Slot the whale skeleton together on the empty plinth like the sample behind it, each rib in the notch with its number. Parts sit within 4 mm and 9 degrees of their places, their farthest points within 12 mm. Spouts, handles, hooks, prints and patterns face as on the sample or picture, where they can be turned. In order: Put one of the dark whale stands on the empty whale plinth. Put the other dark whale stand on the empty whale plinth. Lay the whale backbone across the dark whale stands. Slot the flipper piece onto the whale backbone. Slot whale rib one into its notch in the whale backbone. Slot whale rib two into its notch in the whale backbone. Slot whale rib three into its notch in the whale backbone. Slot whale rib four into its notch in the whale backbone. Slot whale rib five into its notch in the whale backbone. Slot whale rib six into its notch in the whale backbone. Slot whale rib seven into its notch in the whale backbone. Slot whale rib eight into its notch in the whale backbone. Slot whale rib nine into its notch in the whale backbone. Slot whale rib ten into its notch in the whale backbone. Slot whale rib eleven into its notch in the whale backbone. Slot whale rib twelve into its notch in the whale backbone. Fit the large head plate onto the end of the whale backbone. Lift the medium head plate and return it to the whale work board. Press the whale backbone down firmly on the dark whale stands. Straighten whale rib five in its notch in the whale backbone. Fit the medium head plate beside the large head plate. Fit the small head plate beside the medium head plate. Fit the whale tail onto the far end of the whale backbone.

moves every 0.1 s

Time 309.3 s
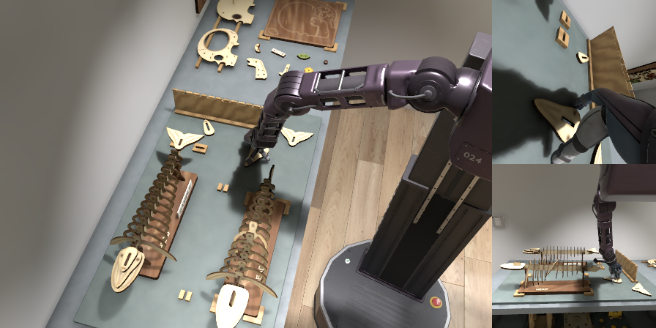C554 R506813489532594512438511578080t513493604i520584606m505586605r492534555l482533550e525706449

R502500499i501495501
R501500500i501496501
R501500500
Ri500499500
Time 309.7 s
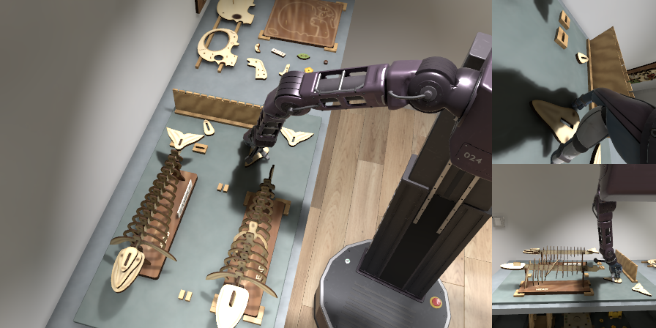C554 R505813489532594512438511578079t513493604i520582607m505586605r492534555l482533550e525706449

R501500500
Ri500502500
R501500500
R501500500i500505499
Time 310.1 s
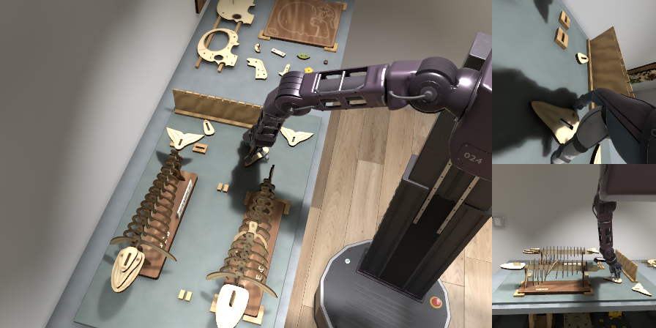C554 R505813489532594511438511578078t513493604i520580607m505586605r492534555l482533550e525706449

R500500501i500506499
R500500501i500506498
R500500501
R501499500
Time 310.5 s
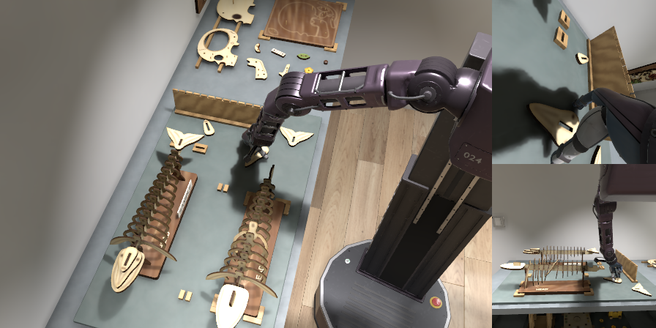C554 R504813490532594511438512578079t513493604i519583606m505586605r492534555l482533550e526707450

hold
Ri501505498
Ri501506498
R502498499t500505501i501502499m500496500
R502494499t500514500i500492499m500489500
R501487499m500489500
